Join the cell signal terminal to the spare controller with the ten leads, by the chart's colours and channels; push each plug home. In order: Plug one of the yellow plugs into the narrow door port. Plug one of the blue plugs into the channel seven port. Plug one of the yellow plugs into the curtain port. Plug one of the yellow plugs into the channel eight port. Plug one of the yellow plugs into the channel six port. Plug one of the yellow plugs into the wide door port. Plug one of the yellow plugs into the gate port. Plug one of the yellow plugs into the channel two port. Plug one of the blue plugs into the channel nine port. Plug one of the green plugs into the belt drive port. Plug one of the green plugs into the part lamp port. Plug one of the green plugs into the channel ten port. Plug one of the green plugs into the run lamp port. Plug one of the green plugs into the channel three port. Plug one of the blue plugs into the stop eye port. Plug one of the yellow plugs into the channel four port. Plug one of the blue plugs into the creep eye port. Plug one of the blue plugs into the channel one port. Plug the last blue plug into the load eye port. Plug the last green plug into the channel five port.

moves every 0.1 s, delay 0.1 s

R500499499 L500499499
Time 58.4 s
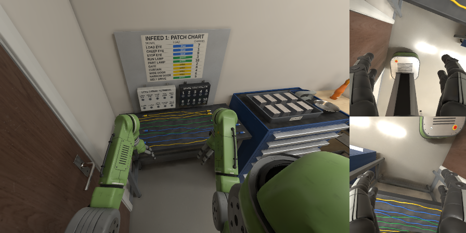C541 R548650349500600500409500458126t518426647i518574647m482574647r482426647e539615278 L453650342500600500591500542126t518574647i518426647m482426647r482574647e449603266 E474541

R499497499 L500497499
R499490499e500491500 L499491498e500491500
R499482498e500483500 L499482498e500483500
R500474498e500477501 L499475498e500477501
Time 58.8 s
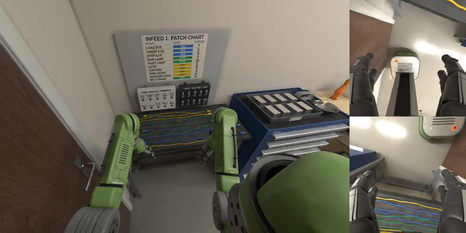C541 R548650349500600500409500458126t518426647i518574647m482574647r482426647e539615278 L453650342500600500591500542126t518574647i518426647m482426647r482574647e449602266 E474541

R500473498e500475501 L500473498e500476501
R500473499e500474501 L500473499e500475501
R499476499e500476501 L500476499e500476501
R500476499e500477500 L499477499e500477501
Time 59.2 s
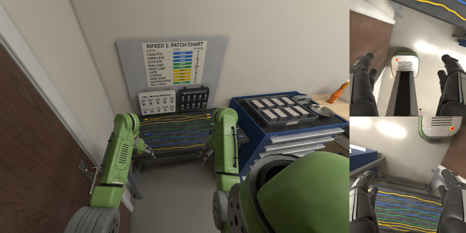C541 R548649349500600500409500458126t518426647i518574647m482574647r482426647e539615278 L453649342500600500591500542126t518574647i518426647m482426647r482574647e449603266 E474541

R500479498e500480500 L499479498e500479500
R500485498e499485499 L500485498e499483499
R499493498e499493500 L500494498e499491499
Le500497501
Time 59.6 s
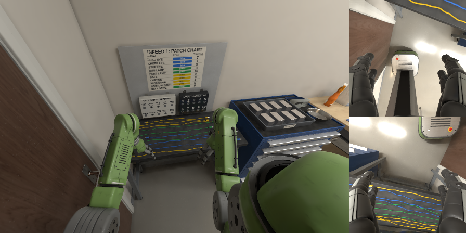C541 R548650349500600500409500458126t518426647i518574647m482574647r482426647e539615278 L454650342500600500591500542126t518574647i518426647m482426647r482574647e449602266 E474541

hold
hold
hold
B501499500
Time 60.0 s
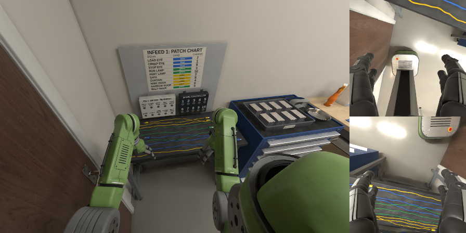C541 R548650349500600500409500458126t518426647i518574647m482574647r482426647e539614278 L453650342500600500591500542126t518574647i518426647m482426647r482574647e449602266 E474541

B505497498
B512493494
B520488489
B527483486
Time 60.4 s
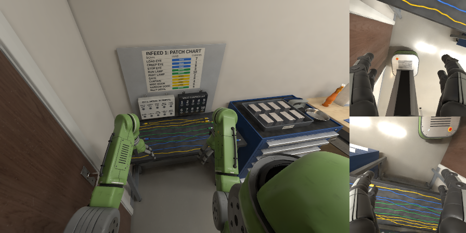C540 R548649350500600500409500458126t518426647i518574647m482574647r482426647e539615281 L454649343500600500591500542126t518574647i518426647m482426647r482574647e450602269 E474541

B534478482
B540474479
B545471476
B549468475
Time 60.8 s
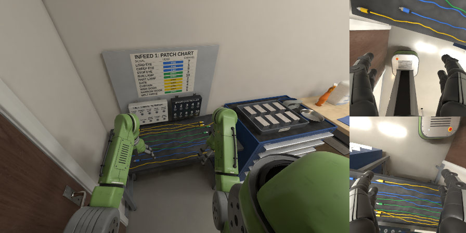C541 R548650350500600500409500458126t518426647i518574647m482574647r482426647e539615278 L453650342500600500591500542126t518574647i518426647m482426647r482574647e450602267 E474541

B553465472
B556464471
B557463470
B558462470
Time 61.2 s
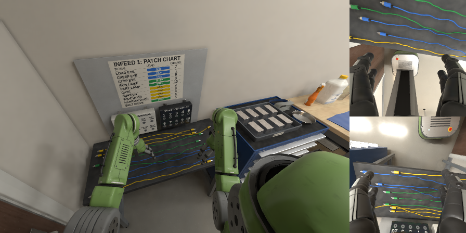C541 R548650350500600500409500458126t518426647i518574647m482574647r482426647e539615278 L453650342500600500591500542126t518574647i518426647m482426647r482574647e450602267 E474541

B557463470
R501499498 B555464471
B552466473
B549468475
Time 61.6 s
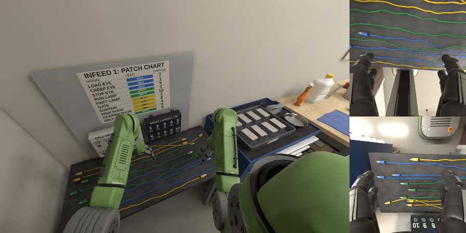C541 R548650349500600500409500458126t518426647i518574647m482574647r482426647e539614277 L454650341500600499591500542126t518574647i518426647m482426647r482574647e450602265 E474541

B545472477
B539475479
B532479483
B525484487
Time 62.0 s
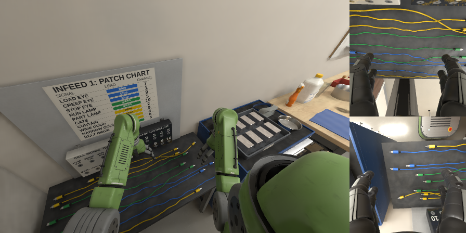C541 R548650348500600499409500458126t518426647i518574647m482574647r482426647e539614276 L453650341500600499591500542126t518574647i518426647m482426647r482574647e449602264 E474541

B518489491
B511493494
hold
hold
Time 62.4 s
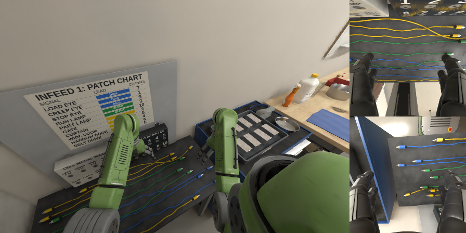C541 R548650348500600500409500458126t518426647i518574647m482574647r482426647e538614276 L453650341500600500591500542126t518574647i518426647m482426647r482574647e449602264 E474541

hold
hold
hold
hold
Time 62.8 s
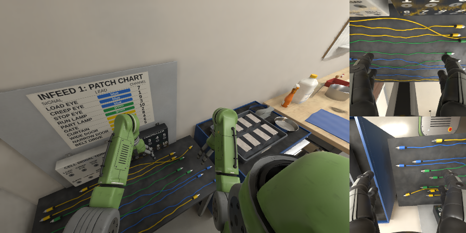C540 R548650350500600500409500458126t518426647i518574647m482574647r482426647e539614279 L454650342500600500591500542126t518574647i518426647m482426647r482574647e449602267 E474541

hold
hold
hold
R495499495t500502500i500499500m500499500r500501500 L497500496500493500500t500498500i500502500m500502500r500498500
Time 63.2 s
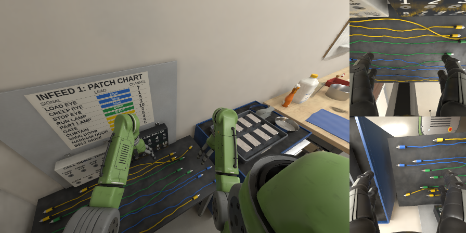C541 R548650349500600500409500458126t518426647i518574647m482574647r482426647e539614278 L453650342500600500591500542126t518574647i518426647m482426647r482574647e449602266 E474541

R489499493t500507500i500493500m500493500r500507500 L495502494500486500500t500493500i500507500m500507500r500493500
R483500492t500512500i500488500m500488500r500512500 L492505492500477500500t500488500i500512500m500512500r500488500
R478501493t500511500i500489500m500489500r500511500 L490507490500470500500t500489500i500511500m500511500r500489500
R471503494t500509499i500490499m500490499r500510499 L489508489500465500500t500491500i500511500m500511500r500489500
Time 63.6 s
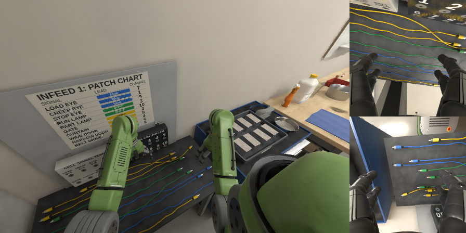C541 R542650347500600500409500458109t518438647i518562647m482562647r482438647e537615275 L451652339500600500574500568109t518562647i518438647m482438647r482562647e448605264 E474541

R467504498t500506500i500489500m500489500r500511500 L488507489500463500500t500494500i500511500m500511500r500489500
R466506504t500504500i500489500m500489500r500511500 L488507489500463500500t500496500i500511500m500511500r500489500
R467508510t500505500i500488500m500488500r500512500 L489508488500463500500t500495500i500511500m500511500r500489500
R468509513t500507500i500489500m500489500r500511500 L489508488500463500500t500493500i500511500m500511500r500489500
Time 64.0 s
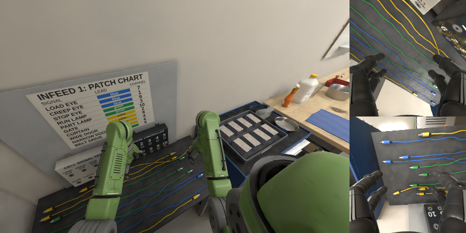C541 R527654350501600499409500458086t518446647i518548647m482548647r482452647e535618278 L446655335500600500522500598087t518554647i518452647m482452647r482548647e447611260 E474541

R469509514t500508500i500489500m500489500r500511500e492504515 L489508489500463500500t500492500i500511500m500511500r500489500
R469509513t500509500i500488500m500488500r500512500e491502514 L488508489500463500500t500491500i500512500m500512500r500488500e498507497
R468510511t500509500i500488500m500488500r500512500 L489508488500463501500t500491500i500512500m500512500r500488500
R467510507t500509500i500488500m500488500r500512500e490501510 L489507488500463501500t500491500i500512500m500512500r500488500
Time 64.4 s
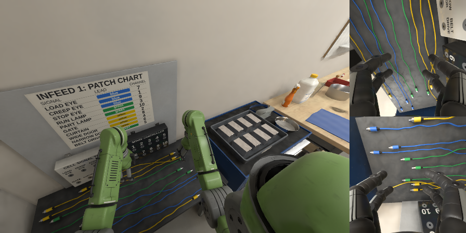C541 R515657355500600499409500458064t518456647i518536647m482536647r482464647e531619284 L441658331500600500475500597065t518545647i518464647m482464647r482536647e445616256 E474541

R466510504t500509500i500488500m500488500r500512500e490497505 L489507488500463500500t500492500i500512500m500512500r500488500
R466509499t500511500i500487500m500487500r500513500 L488508488500463500500t500489500i500513500m500513500r500487500
R466510495t500512500i500489500m500489500r500511500 L488508488499463500500t500488500i500512500m500512500r500488500
R467509490t500512500i500494500m500494500r500506500 L489507489499463500500t500488500i500506500m500506500r500494500
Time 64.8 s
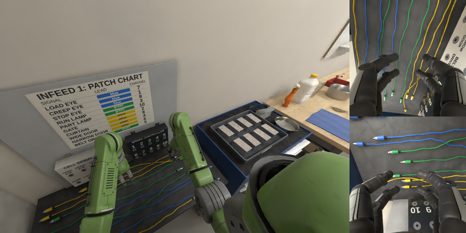C541 R499662356501600499409500458034t518471647i518520647m482520647r482480647e527619287 L436662326500600500424500565034t518530647i518480647m482480647r482520647e444621253 E474541

R468509486t500512500i500496500m500496500r500504500 L489508489500463500500t500487500i500504500m500504500r500496500
R471509483t500503499i500494498m500494498r500506498 L489508488500463500500t500496499i500507498m500507498r500493498e497507491
R472508480t500511496i500480492m500480492r500520492 L489508488500463500500t500488495i500520492m500520492r500480492e497503490
R473507478t500504500i500501500m500501500r500499500 L489507488500463500500t500496500i500499500m500499500r500501500
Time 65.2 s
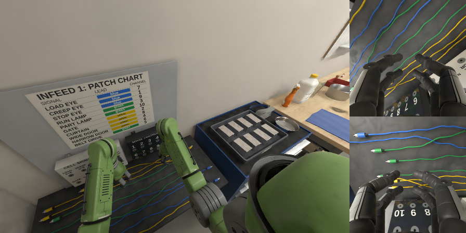C541 R487666349500600500409500458010t518482645i518508643m482508643r482492643e524623284 L431665322500600500401500517009t518517644i518492643m482492643r482508643e443624249 E474541

R474507478t500508498i500492497m500492497r500508497 L489507489500463500500t500491498i500508497m500508497r500492497
R477506481t500497502i500510504m500510504r500490504 L490507490500465500500t500501502i500490503m500490503r500510503
R481505485t500499501 L490507491500468500500t500502501i500493502m500493502r500507502e498505494
R486504489 L492505492500475500500
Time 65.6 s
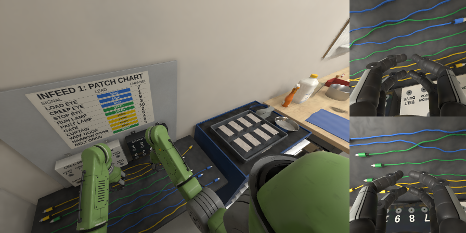C541 R478668342500600500409500458016t518482646i518514646m482514646r482486646e522626282 L427668319500600500404500473014t518516646i518486645m482486645r482514645e442628246 E474541

R491503491 L496503494500482500500
R496501495m500501500r500499500 L498502496499491500500
R499499498
L501500499500500500500
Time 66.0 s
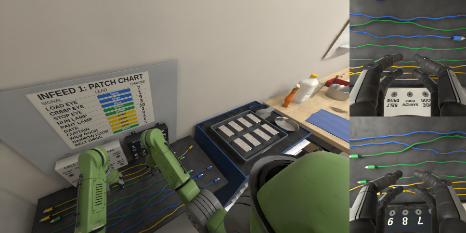C541 R476669340500600500409500458019t518483646i518517647m482517647r482483647e521626282 L426669317500600499409500458019t518517646i518483646m482483646r482517646e442629245 E474541

R501500499
L501499499
L500499499
R501499499501500500500
hold
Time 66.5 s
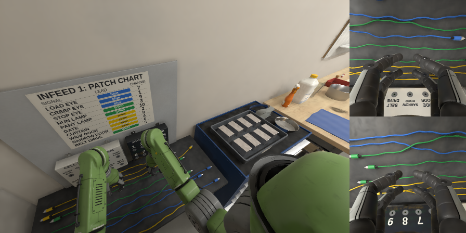C541 R476669340500600500409500458019t518483646i518517647m482517647r482483647e522626281 L426669317500600500409500458019t518517646i518483646m482483646r482517646e442629245 E474541

L500499498
hold
hold
L501499499
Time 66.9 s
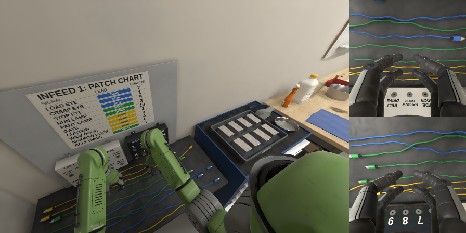C541 R476669340500600500409500458019t518483646i518517647m482517647r482483647e522627281 L426669317500600500409500458019t518517646i518483646m482483646r482517646e442629245 E474541

hold
E509506
E532521
E563540
E587555
E591558
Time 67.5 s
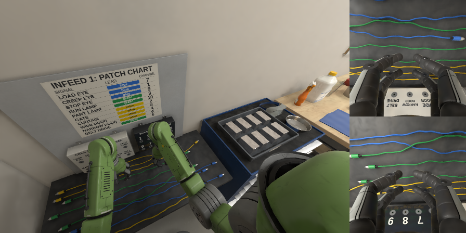C546 R492667343500600500404500472019t518483646i518517647m482517647r482483647e529625278 L439667328500600500404500472019t518517646i518483646m482483646r482517646e445627254 E483546

E572546
hold
hold
hold
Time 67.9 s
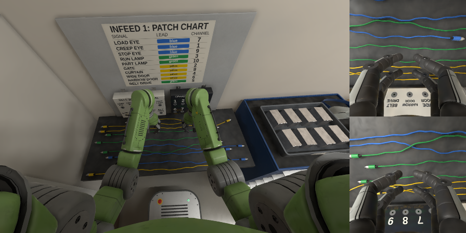C557 R525664343500600500400500500019t518483646i518517647m482517647r482483647e541621270 L470664343500600499400500501019t518517646i518483646m482483646r482517646e453624271 E500557

hold
hold
hold
hold
R505501496500504500500 L492500500500495500500i500499500
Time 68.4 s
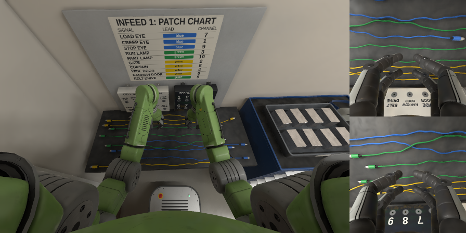C557 R526664343500600500400500501019t518483646i518517647m482517647r482483647e541621269 L470664343500600499400500501019t518517646i518483646m482483646r482517646e454624271 E500557

R512503492500508500500 L482501502500489500500
R521506488499513500500 L471502504500483500500
R527507484499516500500 L463502505500478501500
R532509481500519500500 L457502506500475501500
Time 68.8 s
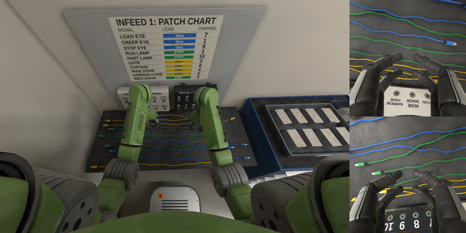C557 R535667337500600500402500521019t518483646i518517647m482517647r482483647e544624264 L457665345500600499403500474020t518517646i518482646m482483646r482517646e451625272 E500557

R534510480500521500500 L455502507501474501500
R535510480499522500500 L455503506501474501500
R536510480499522500500 L455503506500474500500
R536510480499522499500 L455503507500473500500
